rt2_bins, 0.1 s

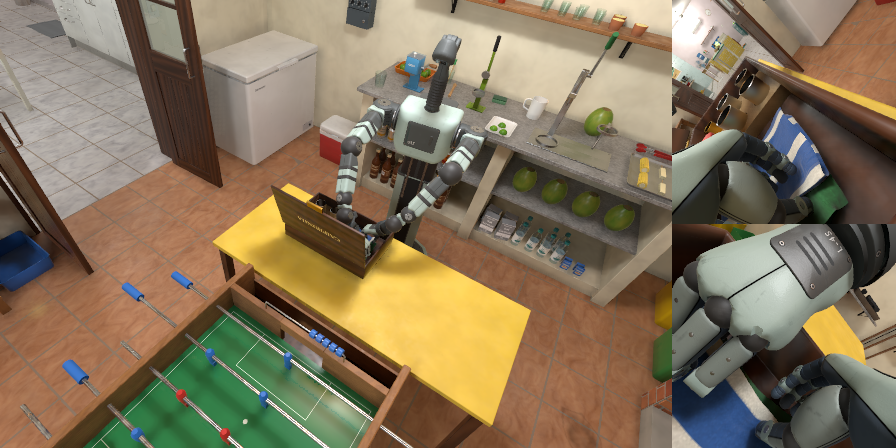R 585 -53 46, -1 0 -100, 15 99 0, 24, tips 12 21 104, 18 58 106, 3 57 105, -11 58 103. L 496 -47 47, 0 1 -100, 17 98 1, 25, tips 13 -20 105, 17 -57 106, 4 -59 105, -11 -57 103. Base. Camera 1625 212 1281, -66 -25 -71, -43 90 8

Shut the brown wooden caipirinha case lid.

0 128 131 129 128 128 128 158 128 128 128 128 126 128 128 128 128 128 128 128 128 129 130 128 128 128 158 128 128 128 128 129 127 128 128 128 128 127 128 128 128 128
